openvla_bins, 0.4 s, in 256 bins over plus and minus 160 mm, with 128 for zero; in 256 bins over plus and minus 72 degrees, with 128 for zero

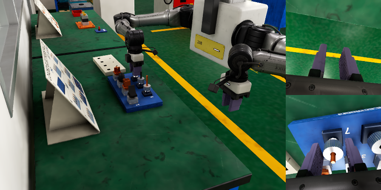R -37 -122 1309, 0 86 51, 38 47 -80, 44. L 303 33 894, 0 86 51, -35 -48 80, 27. Base. Camera 630, 0 -86 -51

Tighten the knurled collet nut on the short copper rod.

128 128 128 129 56 86 118 128 128 128 128 128 128 72 128 128 128
